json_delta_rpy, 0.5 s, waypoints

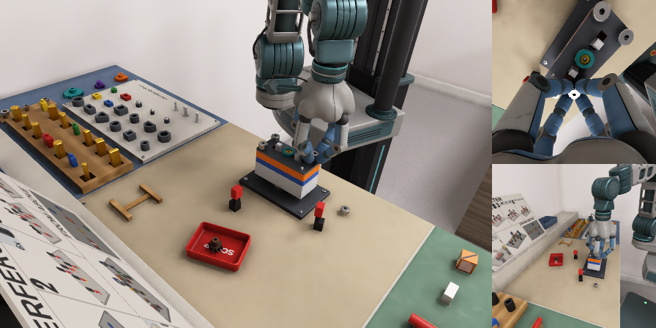R 329 361 113, -1 0 -100, -97 -24 1, 13, tips 0 -15 157, 16 0 157, 0 17 157, -16 0 157. Base. Camera 740 841 537, -38 -71 -60, -89 45 3

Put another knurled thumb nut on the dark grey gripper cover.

{"arm": {"position": {"x": -0.2, "y": 0.6, "z": -0.5}, "rotation": {"roll": -0.1, "pitch": -0.2, "yaw": -0.1}, "grip": 0.12, "thumb": {"thumb_x": 0.0, "thumb_y": -3.2, "thumb_z": 0.0}, "index": {"index_x": 3.2, "index_y": 0.0, "index_z": 0.1}, "middle": {"middle_x": 0.0, "middle_y": 3.4, "middle_z": 0.1}, "ring": {"ring_x": -3.5, "ring_y": 0.0, "ring_z": 0.1}}, "base": {"forward": 0.6, "left": 0.1, "turn_left": 0.0}}
